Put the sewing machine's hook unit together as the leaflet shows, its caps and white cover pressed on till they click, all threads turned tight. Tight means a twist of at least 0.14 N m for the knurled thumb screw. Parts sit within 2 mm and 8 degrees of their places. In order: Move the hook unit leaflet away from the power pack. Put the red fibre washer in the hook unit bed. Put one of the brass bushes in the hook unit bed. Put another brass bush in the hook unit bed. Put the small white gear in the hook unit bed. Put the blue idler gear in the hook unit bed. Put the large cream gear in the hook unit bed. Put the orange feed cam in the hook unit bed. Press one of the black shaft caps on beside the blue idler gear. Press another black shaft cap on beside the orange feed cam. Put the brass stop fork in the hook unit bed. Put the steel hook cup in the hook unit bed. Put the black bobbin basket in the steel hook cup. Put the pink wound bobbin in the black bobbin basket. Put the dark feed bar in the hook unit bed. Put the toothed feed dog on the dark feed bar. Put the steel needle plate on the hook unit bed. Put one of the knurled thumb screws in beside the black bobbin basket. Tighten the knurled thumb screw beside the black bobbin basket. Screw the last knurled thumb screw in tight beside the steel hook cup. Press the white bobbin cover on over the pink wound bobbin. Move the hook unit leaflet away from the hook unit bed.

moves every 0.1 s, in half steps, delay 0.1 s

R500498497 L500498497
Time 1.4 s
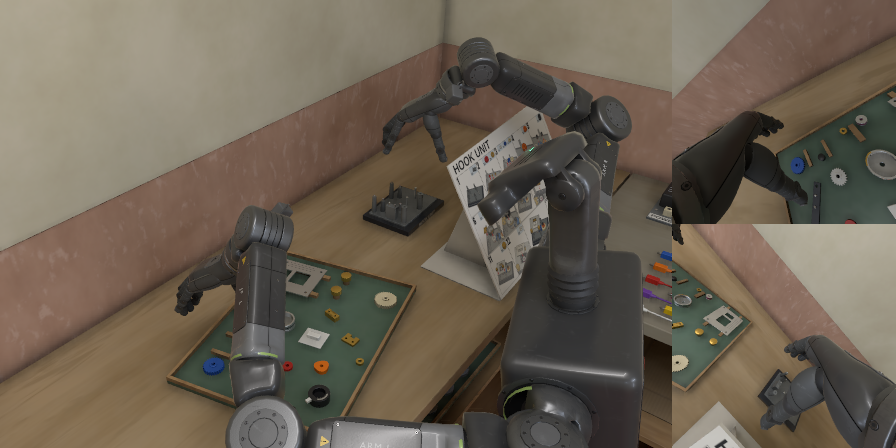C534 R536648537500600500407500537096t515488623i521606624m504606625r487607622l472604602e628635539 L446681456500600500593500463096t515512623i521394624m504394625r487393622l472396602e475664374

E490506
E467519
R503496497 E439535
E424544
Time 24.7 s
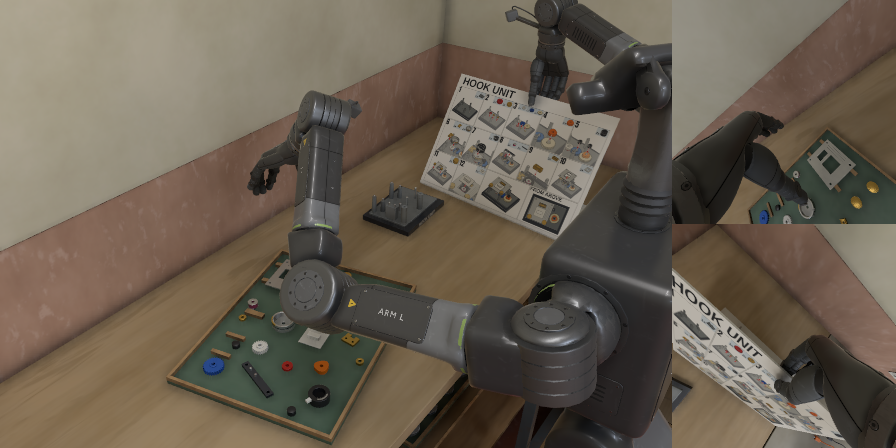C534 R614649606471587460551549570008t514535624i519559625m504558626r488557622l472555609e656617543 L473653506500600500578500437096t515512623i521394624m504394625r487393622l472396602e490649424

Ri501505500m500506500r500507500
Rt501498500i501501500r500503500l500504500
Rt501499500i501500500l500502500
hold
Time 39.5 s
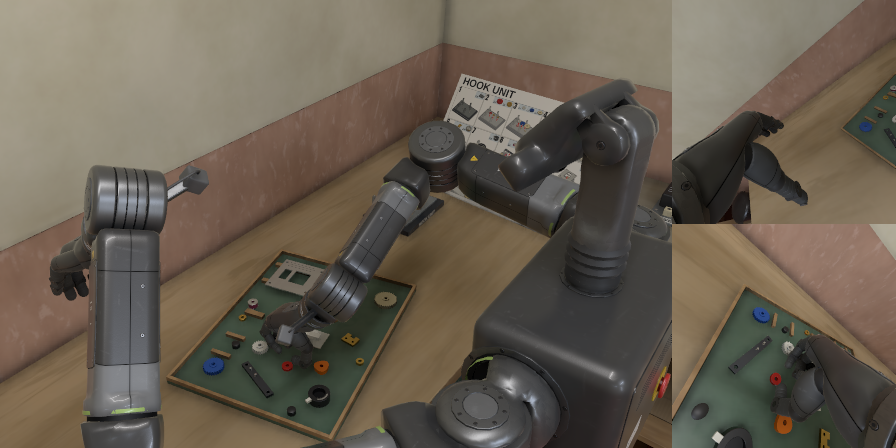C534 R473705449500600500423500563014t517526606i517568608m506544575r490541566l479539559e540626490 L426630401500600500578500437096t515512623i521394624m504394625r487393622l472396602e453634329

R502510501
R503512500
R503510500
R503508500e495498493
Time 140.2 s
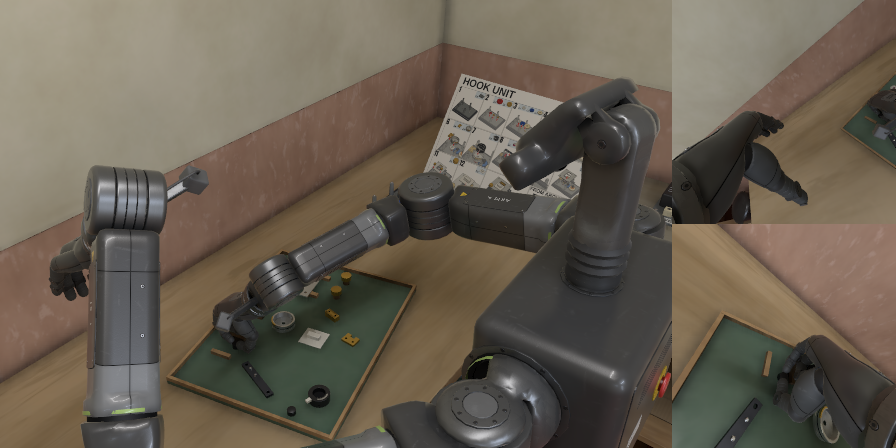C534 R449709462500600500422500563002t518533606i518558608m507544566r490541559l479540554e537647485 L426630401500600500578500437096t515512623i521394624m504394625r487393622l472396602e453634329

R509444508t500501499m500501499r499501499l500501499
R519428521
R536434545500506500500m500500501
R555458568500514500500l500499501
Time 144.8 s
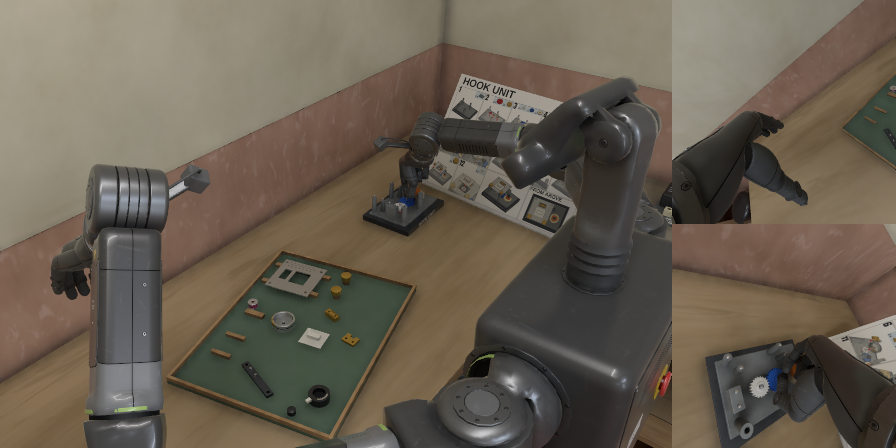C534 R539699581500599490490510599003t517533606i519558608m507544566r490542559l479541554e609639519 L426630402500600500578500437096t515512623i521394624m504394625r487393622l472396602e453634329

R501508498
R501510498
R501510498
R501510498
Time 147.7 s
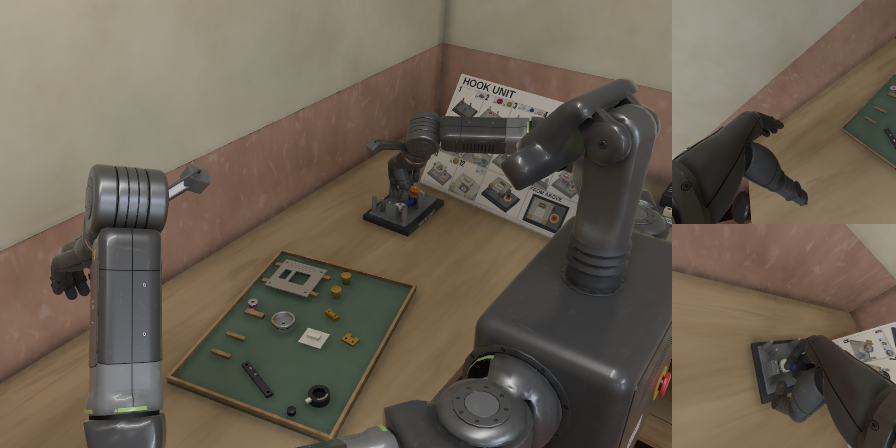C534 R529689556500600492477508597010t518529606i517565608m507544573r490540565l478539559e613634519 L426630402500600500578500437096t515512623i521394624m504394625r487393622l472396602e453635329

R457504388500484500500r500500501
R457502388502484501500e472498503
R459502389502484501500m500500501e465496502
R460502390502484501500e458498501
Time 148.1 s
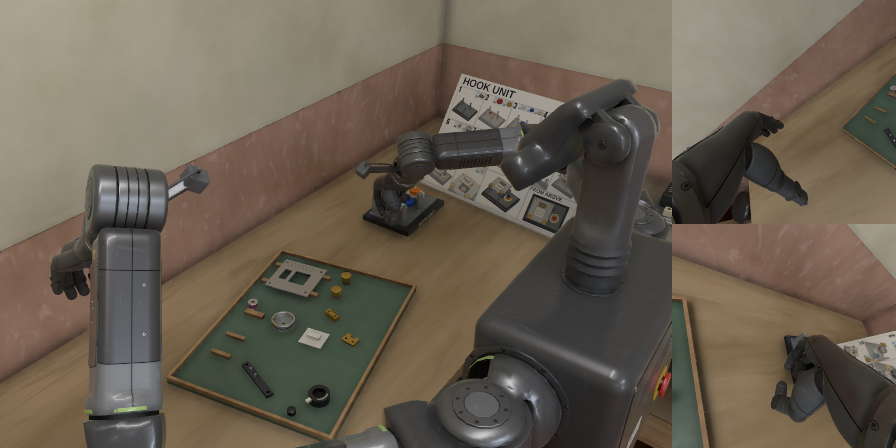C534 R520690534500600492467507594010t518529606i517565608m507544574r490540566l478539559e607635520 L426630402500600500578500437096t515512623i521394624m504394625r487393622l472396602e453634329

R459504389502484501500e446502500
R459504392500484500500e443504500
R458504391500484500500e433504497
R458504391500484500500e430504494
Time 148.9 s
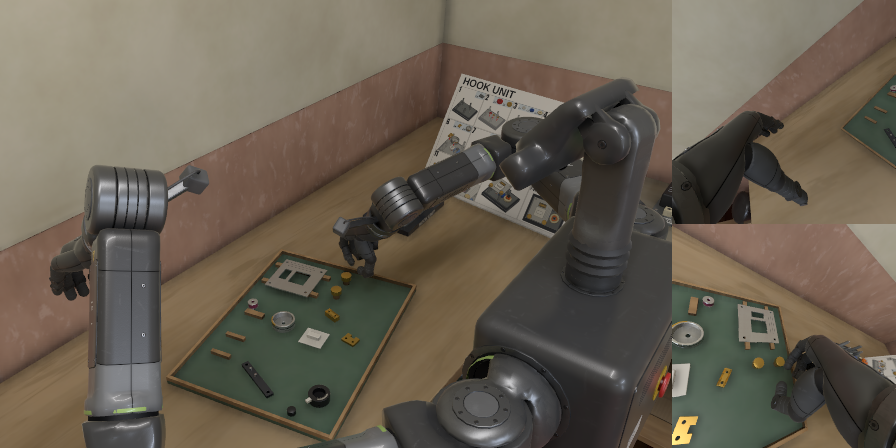C534 R504692492500600495447505585010t518529606i517565608m507544574r490540566l478539559e580636517 L426630401500600500578500437096t515512623i521394624m504394625r487393622l472396602e453634329

R459504392502486501500e407506465
R460504390502484501500e408506461
R461504393502484501500
R459502392503484500500
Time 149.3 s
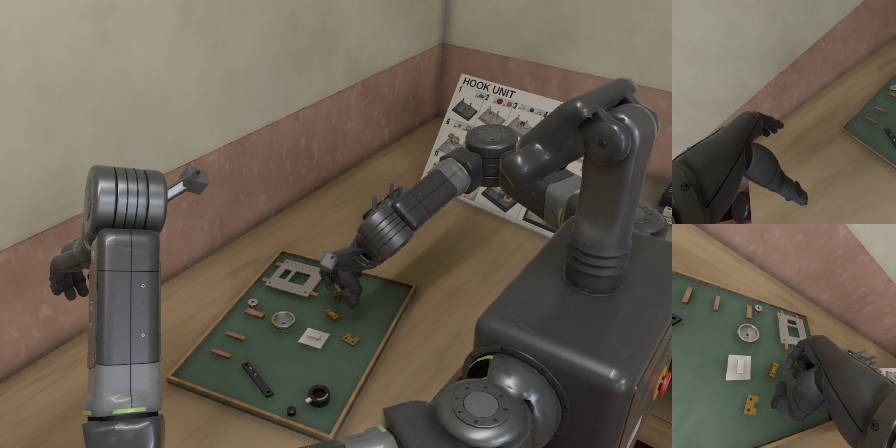C534 R495693470500600496439503579010t518529606i517565608m507544574r490540566l478539559e562637509 L426630401500600500578500437096t515512623i521394624m504394625r487393622l472396602e453635329

R459502392502486501500
R460502390502484501500e417502435
R460504390502484501500
R459502392502484501500
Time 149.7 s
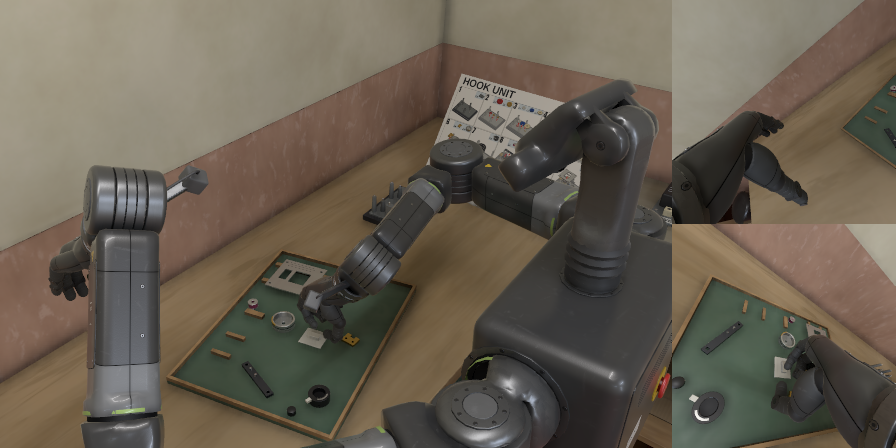C534 R487694449501600498431502572010t518529606i517565608m507544574r490540566l478539559e545638496 L426630401500600500578500437096t515512623i521394624m504394625r487393622l472396602e453634329

R462504394503486500500
R465508404502486501500
R474516422502488501500e459536436
R482526446500492500500e477540458
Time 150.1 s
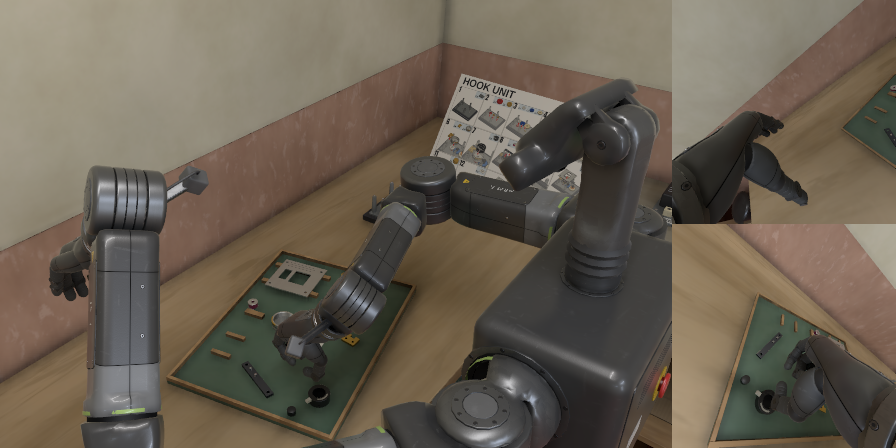C534 R479696429501600499424501565010t518529606i517565608m507544574r490540566l478539559e534642482 L426630401500600500578500437096t515512623i521394624m504394625r487393622l472396602e453634329

R493532471e489542473
R498528490499498502500e499534489
hold
hold
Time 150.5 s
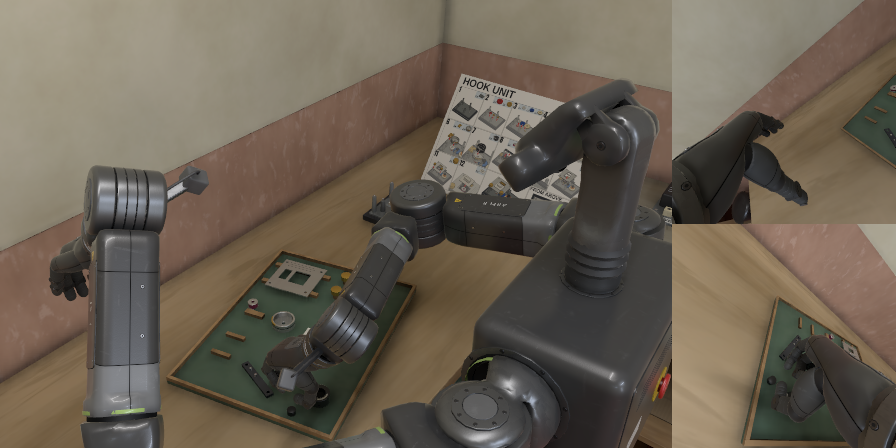C534 R477702424501600499422501563010t518529606i517565608m507544574r490540566l478539559e533649479 L426630401500600500578500437096t515512623i521394624m504394625r487393622l472396602e453634329

hold
hold
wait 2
R503498503
hold
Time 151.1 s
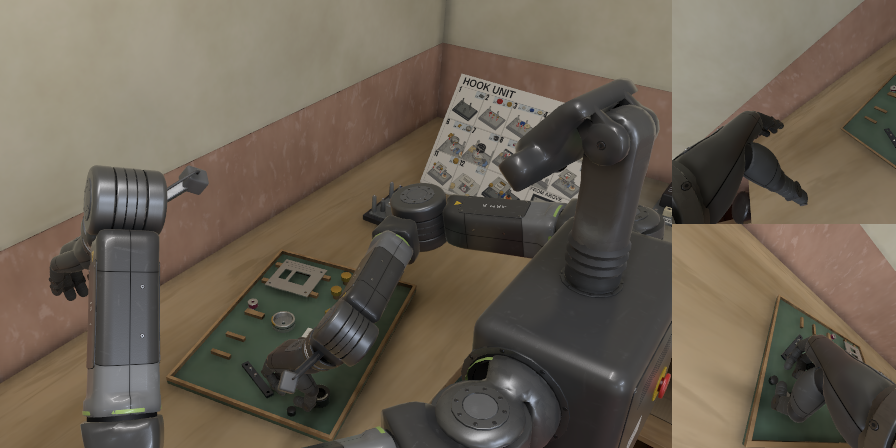C534 R477702424501600499422501563010t518529606i517565608m507544574r490540566l478539559e533649479 L426630401500600500578500437096t515512623i521394624m504394625r487393622l472396602e453634329

hold
R504498501
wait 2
R503510500502500501500e499514494
R501522498e502528491
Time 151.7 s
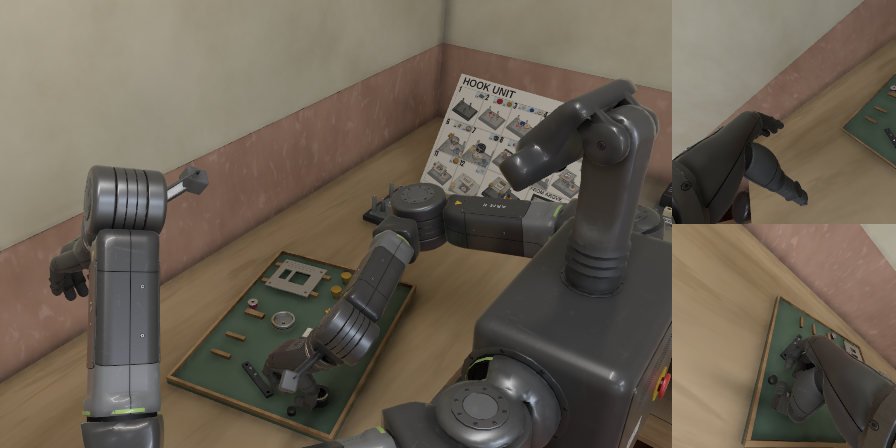C534 R477702424501600499422501563010t518529606i517565608m507544574r490540566l478539559e533649479 L426630401500600500578500437096t515512623i521394624m504394625r487393622l472396602e453634329

R503528497502500501500e505536491
R503524500e505534491
R503522500e505532494
R502518501e505528494
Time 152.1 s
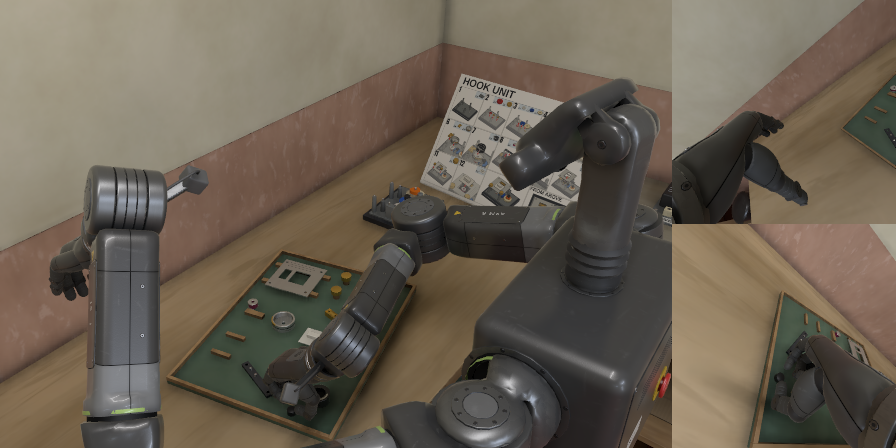C534 R477708423500600500422500563010t518529606i517565608m507544574r490540566l478539559e534656478 L426630401500600500578500437096t515512623i521394624m504394625r487393622l472396602e453634329

R503510500
hold
hold
hold
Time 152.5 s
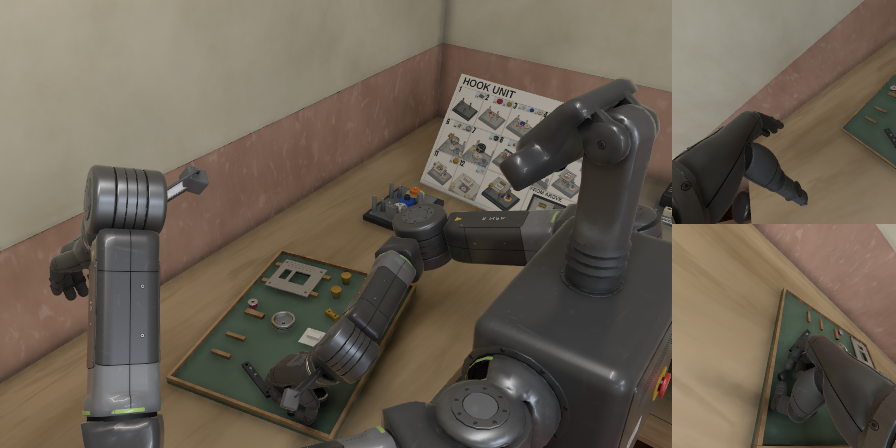C534 R477709423500600500422500563010t518529606i517565608m507544574r490540566l478539559e535658478 L426630401500600500578500437096t515512623i521394624m504394625r487393622l472396602e453634329

Rt500505500i501495500
hold
Ri501495500
Ri501495500
Rt500498500i500498499
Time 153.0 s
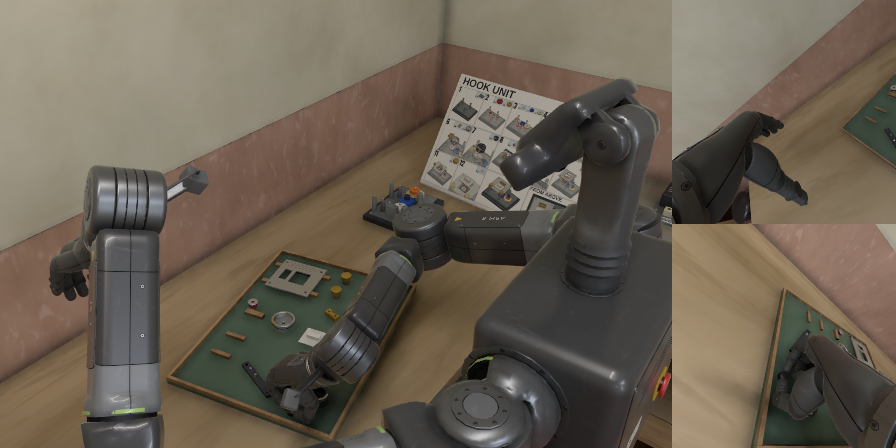C534 R477709423500600500422500563003t518533606i519560609m507544574r490540566l478539559e535658478 L426630401500600500578500437096t515512623i521394624m504394625r487393622l472396602e453634329

Rt500500499i500497498m500500498r500500499l501500499
Rt500504497i500496497m500500497r500500497l501500497
Rm500500497
Rt501506498i501494498m500500497r500500497l501500497
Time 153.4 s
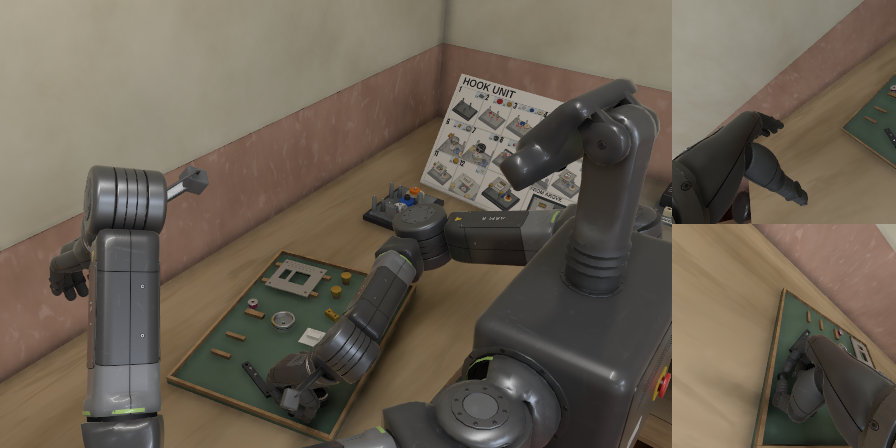C534 R477709423500600500422500563003t518533605i518559608m507544572r490540563l479539557e535658478 L426630401500600500578500437096t515512623i521394624m504394625r487393622l472396602e453634329

Rm500500497r500500497
Ri501493497m500500497l501501498
Rm500500497r500500497l500500498
hold
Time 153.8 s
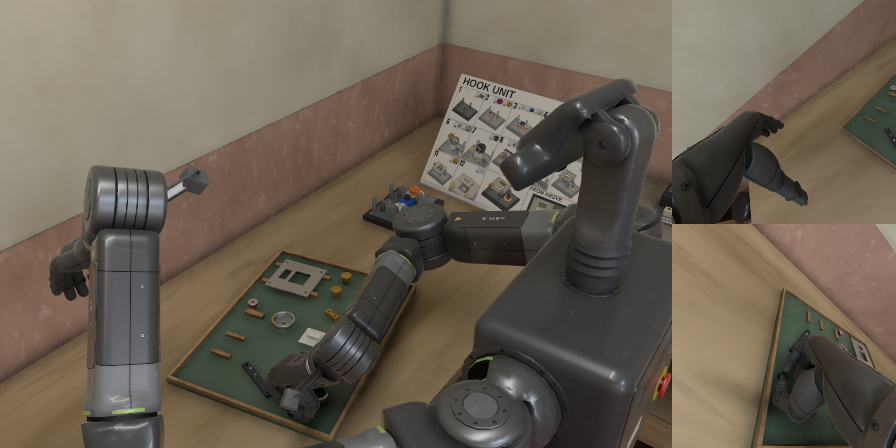C534 R477709423500600500422500563003t518534606i518559608m507544568r490540561l480540555e535658478 L426630401500600500578500437096t515512623i521394624m504394625r487393622l472396602e453634329

R502496501m500500497r500501497l500500498
R502480501
R503458503m500500497
R510436513t499505498i501494497m500501498r499501498l500501499
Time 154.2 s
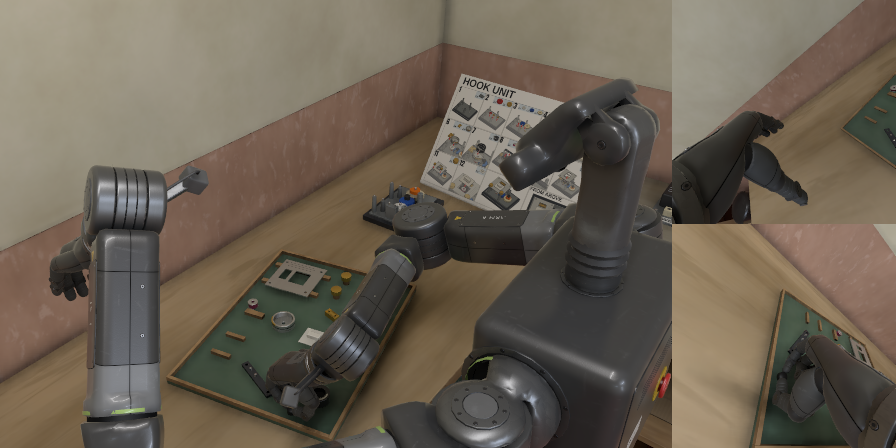C534 R477706424500600500422500563003t518533606i518558608m507544565r490541558l479540552e534657478 L426630401500600500578500437096t515512623i521394624m504394625r487393622l472396602e453634329

R518428532t499503499i501496498r499501499
R528444561t499502499i500497498m500500501l500501500
R537468587i501497498r500501501l500501501e549478573
R545486603t500503498i501496498m500500502e565484584
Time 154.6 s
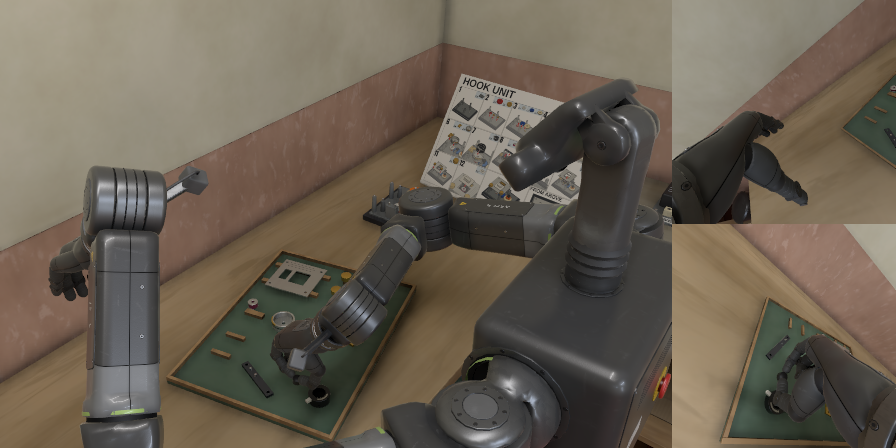C534 R480696431500600500422500563003t518533606i518559608m507545564r490542557l478541552e537653484 L426630401500600500578500437096t515512623i521394624m504394625r487393622l472396602e453634329

R547492608t500502499i501497499r500500502l500500501e575486585
R547492608m500500502e583490578
R547492608l501499501e590490573
R548492606i500497498e597486568
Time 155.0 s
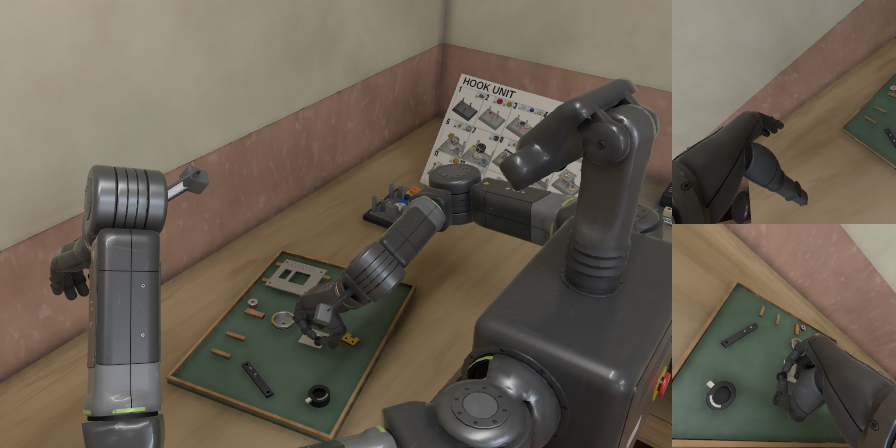C534 R490694455500600500422500563003t518533606i519558608m507544566r490542559l478541553e556650504 L426630401500600500578500437096t515512623i521394624m504394625r487393622l472396602e453634329

R548494609
R547492608
R545492609
R547494608e607484536
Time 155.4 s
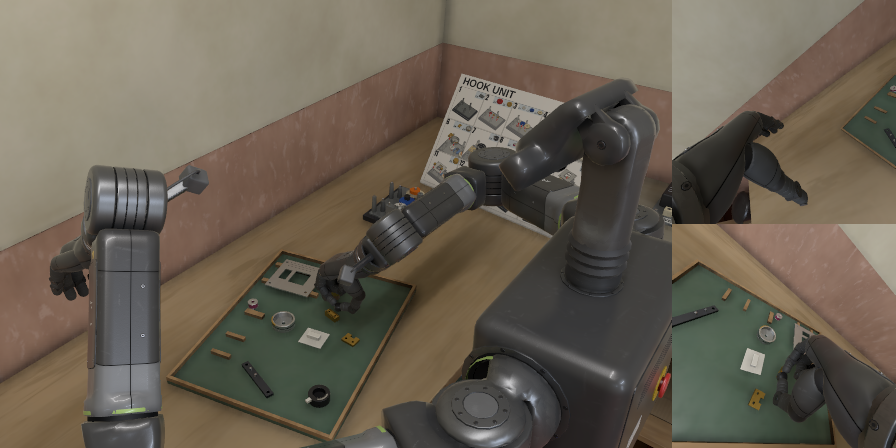C534 R498693476500600500422500563003t518533606i518558608m507544567r490542559l479540554e576647515 L426630401500600500578500437096t515512623i521394624m504394625r487393622l472396602e453634329

R547492610e608482529
R547492608e604482521
R547492610e602484514
R547494608e595482507
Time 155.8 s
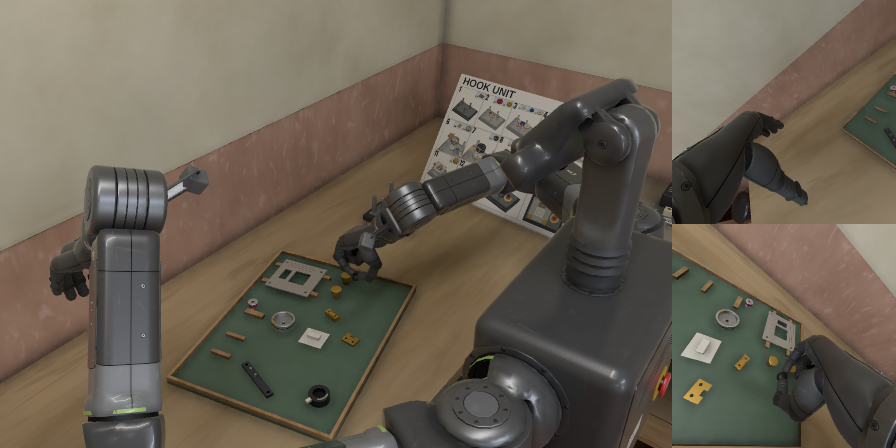C534 R507692497500600500422500563003t518533606i518558608m507544567r490542559l479540554e597644519 L426630401500600500578500437096t515512623i521394624m504394625r487393622l472396602e453634329

R548494609502502501500t501503498i501496498m500500499
R547492608t501504498r500500499l500501499
R547492608t500503498m500500498r500501498
R545492606t500504498l500501499
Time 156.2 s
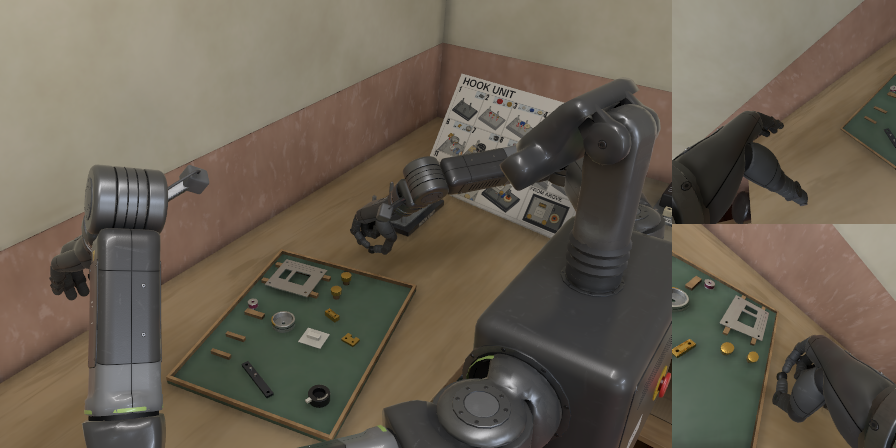C534 R516691518500600500423500563003t518533606i519559608m507544565r490542558l478541553e613642519 L426630401500600500578500437096t515512623i521394624m504394625r487393622l472396602e453634329

R547492608i501495498m500500498r500501498l500501499
R547492608t500505497i501494497
R545492606t500506497l500500499
R545492606m500501499e532488492
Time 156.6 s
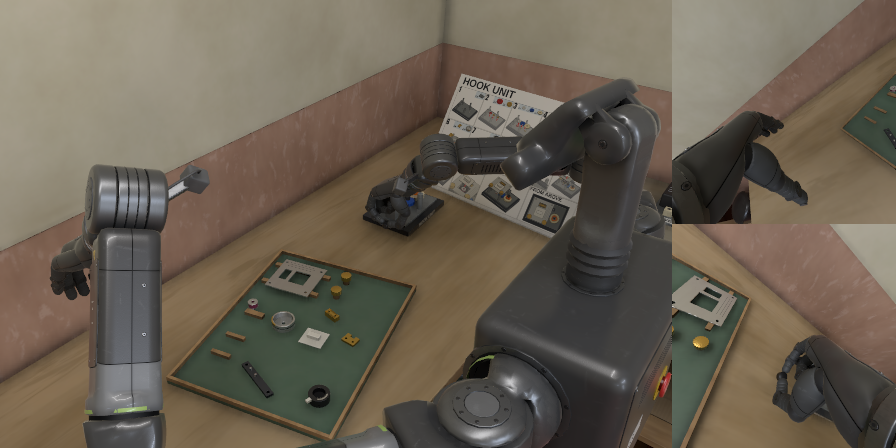C534 R524690540500600500423500563003t518534606i519559608m507544564r490543557l478542552e623640517 L426630402500600500578500437096t515512623i521394624m504394625r487393622l472396602e453634329

R547492608
R547492608
R545494606
R545492606
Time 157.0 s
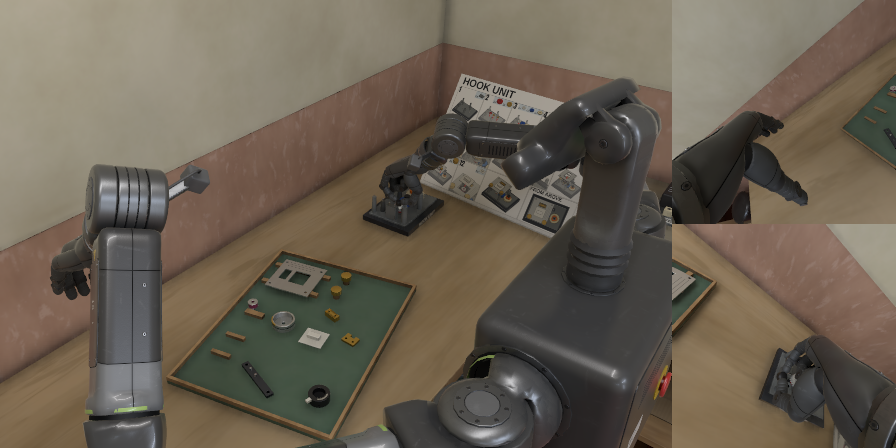C534 R533689561500600500423500563003t518534606i518559608m507545563r490543556l478542551e625639516 L426630402500600500578500437096t515512623i521394624m504394625r487393622l472396602e453634329

R545492606
R543492602
R541496595
R535510580
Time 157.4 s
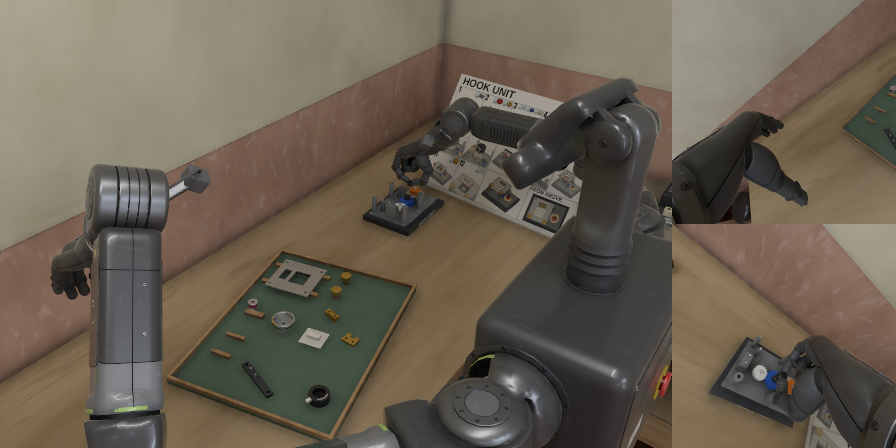C534 R542688581500600500423500563003t518534606i518559608m507545563r490543556l478542551e621640517 L426630402500600500578500437096t515512623i521394624m504394625r487393622l472396602e453634329

R526526560
R515536533e483508502
R507534513
R502520501
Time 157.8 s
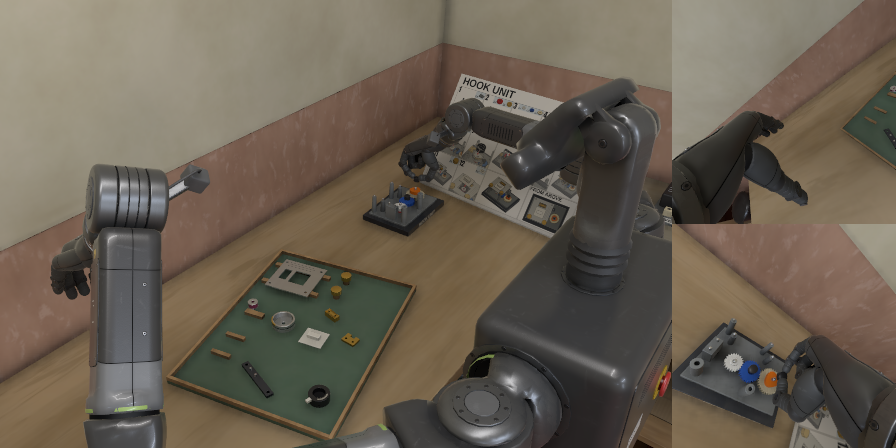C534 R545695590500600500423500563003t518534606i518559608m507545563r490543556l478542551e617642518 L426630402500600500578500437096t515512623i521394624m504394625r487393622l472396602e453634329

Rt500503498i501495497
Rt499501499i500497498m500499501
Rm500499502r500499501l501499501
Rm500499503r500499502l501499502
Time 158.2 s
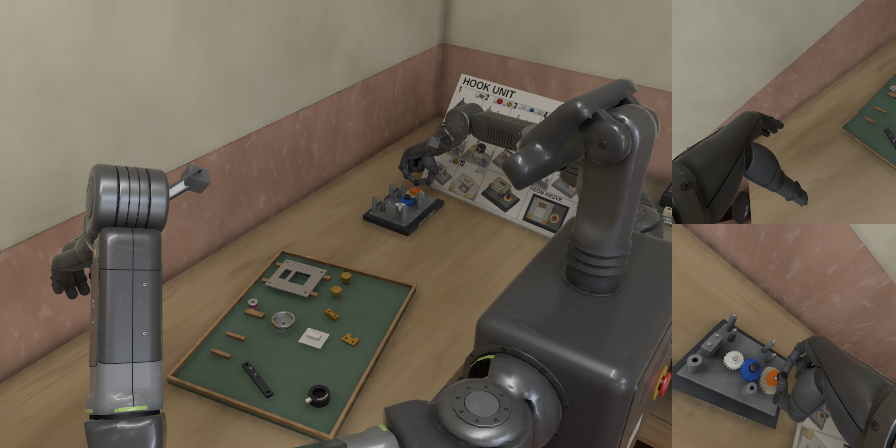C534 R545696590500600500423500563003t518534606i518559608m507545564r490543557l478541551e617642518 L426630402500600500578500437096t515512623i521394624m504394625r487393622l472396602e453634329

hold
hold
R499496494
hold
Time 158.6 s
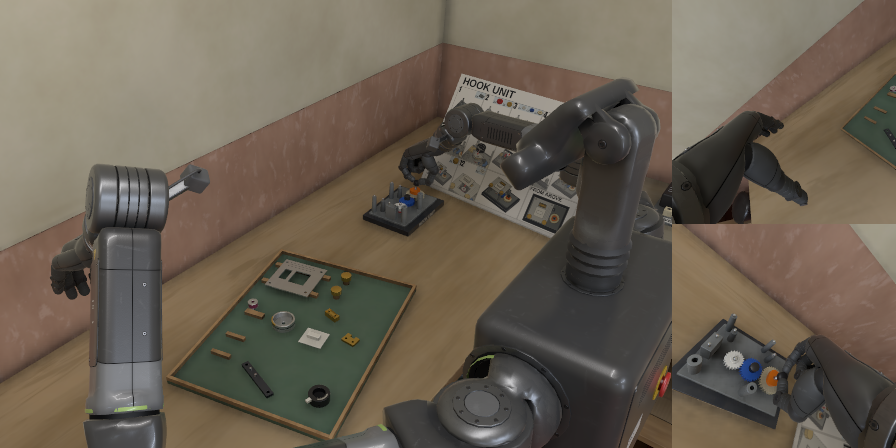C534 R545696590500600500423500563003t517533606i518559608m507544566r490542558l479541553e617642518 L426630402500600500578500437096t515512623i521394624m504394625r487393622l472396602e453634329

hold
hold
R498498499495500493500
R496500499492498488500
R496502499491498485500
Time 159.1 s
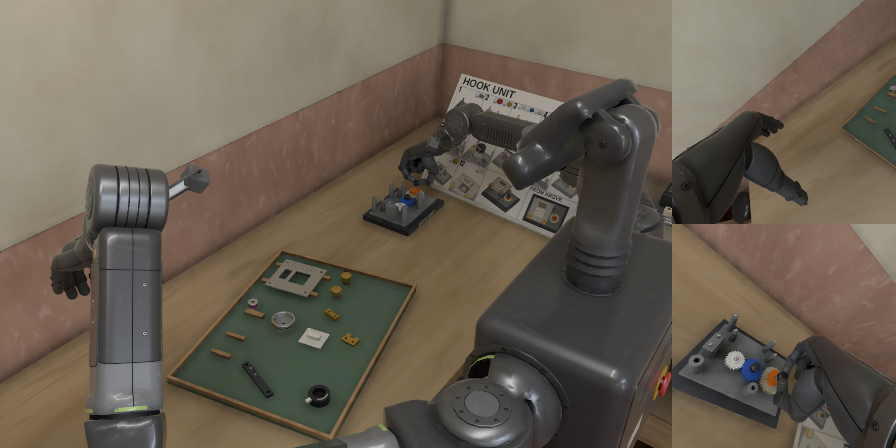C534 R545696589502600498423503563003t517533606i518559608m507544566r490542558l479541553e614642519 L426630402500600500578500437096t515512623i521394624m504394625r487393622l472396602e453634329

R498502499493500487500
hold
R501496498498500496500
hold
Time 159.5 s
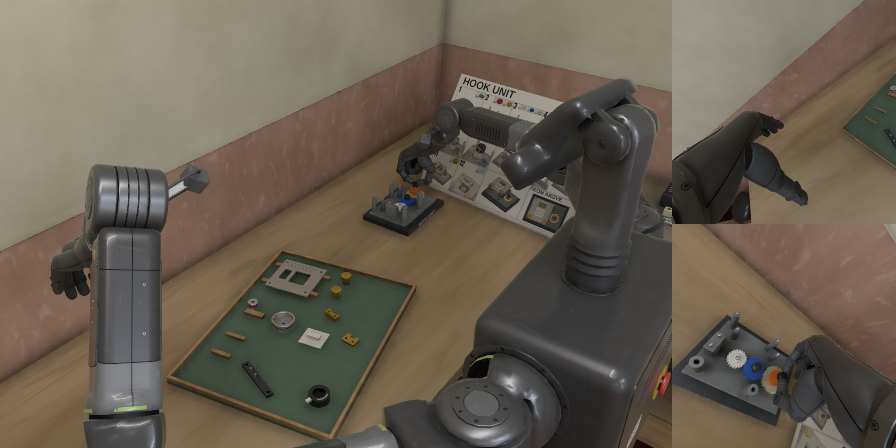C534 R544697589509599494423511563003t517533606i518559608m507544566r490542558l479541553e610642519 L426630402500600500578500437096t515512623i521394624m504394625r487393622l472396602e453634329

hold
hold
R498500499
R498504499
R500508497
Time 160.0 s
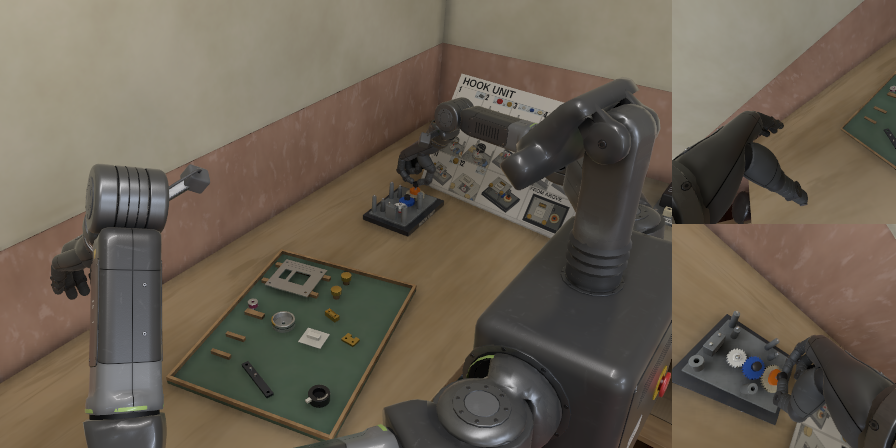C534 R545697590510599494423512563003t517533606i518559608m507544566r490542558l479541553e609642519 L426630402500600500578500437096t515512623i521394624m504394625r487393622l472396602e453634329

R501510498
R501512498t501502499i501496498m500500501r500500501l500500501
R501514498
R500516500t501503499i501495497m500500499r500500499l500500499
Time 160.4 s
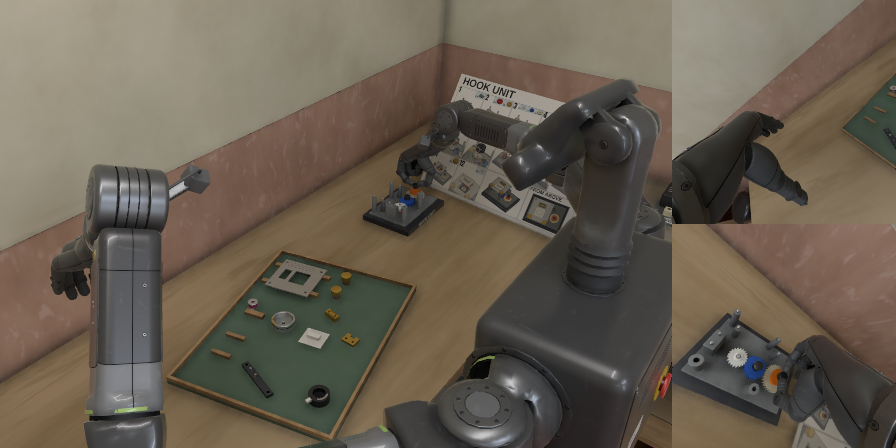C534 R545699589510599494423512563003t518533606i518559608m507544566r490542559l478541554e609643519 L426630401500600500578500437096t515512623i521394624m504394625r487393622l472396602e453634329

R501514498t500502499i501496498
R500516497t500503499i501495498m500500498r500501498l500501499
Rt500504499m500501498l500501499
R498514499i501493497r500501498
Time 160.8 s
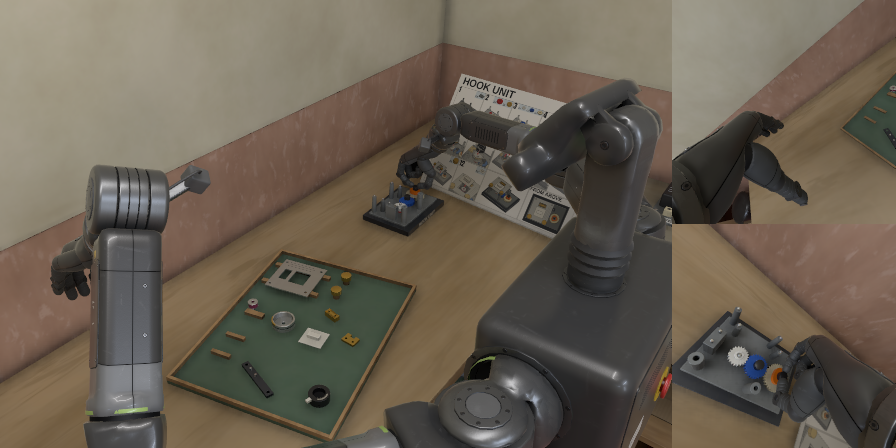C534 R545699589509599494423511563003t518534605i519559608m507544564r490543557l478541552e609643519 L427630401500600500578500437096t515512623i521394624m504394625r487393622l472396602e453634329

Rt500505499
Rm500500499l500500499
hold
R498508499
R497502500t500504499i501495498
R497500500t500501499i500498499
Rt500499500i500501500
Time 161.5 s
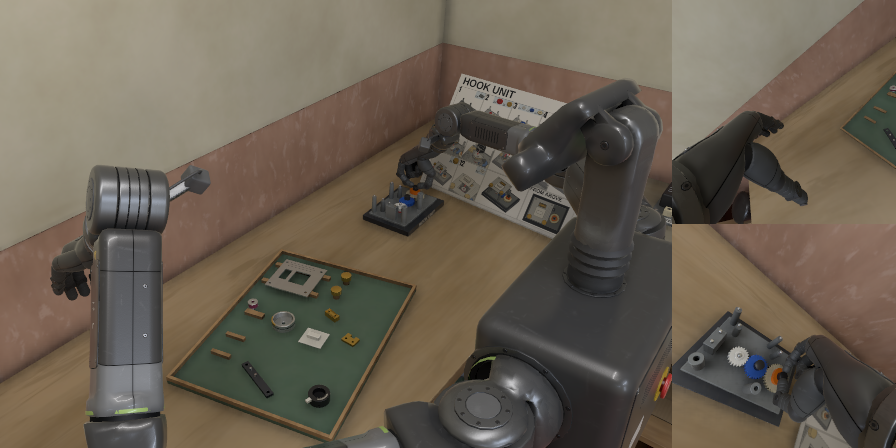C534 R545699589510599494423511563003t518533606i518559608m507545563r490543556l478542551e609643519 L426630401500600500578500437096t515512623i521394624m504394625r487393622l472396602e453634329

Rt500499500i500502500
Rt500498500i500503500
Rt500498500
R500496497
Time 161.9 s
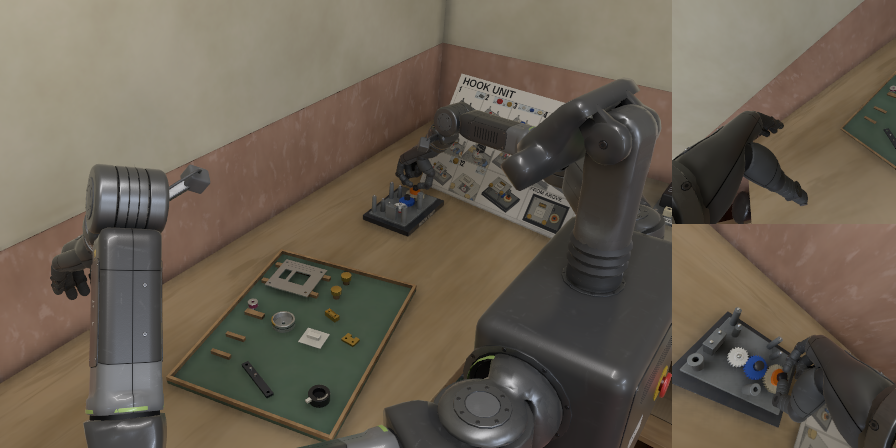C534 R544699590510599494423511563006t517531606i518561608m507545563r490543556l478542551e609643519 L426630401500600500578500437096t515512623i521394624m504394625r487393622l472396602e453634329

R501478498
R499456494t500497501i499503500
R493442474t500492501i499509500m500499505r500498504l501499504
R485442446500500503500m500499506r500499504l501499503
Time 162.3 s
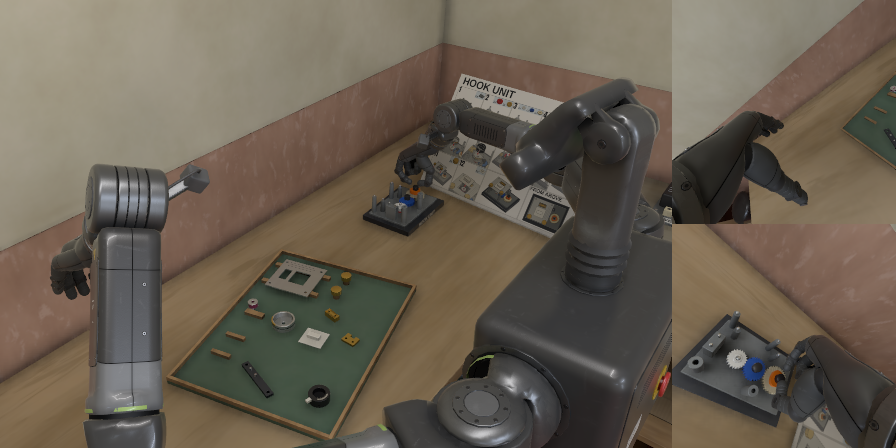C534 R544695589510599494423512563010t517529606i518564608m507545563r490543556l478541551e610641519 L426630402500600500578500437096t515512623i521394624m504394625r487393622l472396602e453634329

R474462414t499496500m499500506r500498507l501498506e552480493
R467484395500500503500m499500506l500500503
R463502384502498501500m500500505r500499505l500500503
R461506383502498504500r500500502l500500502
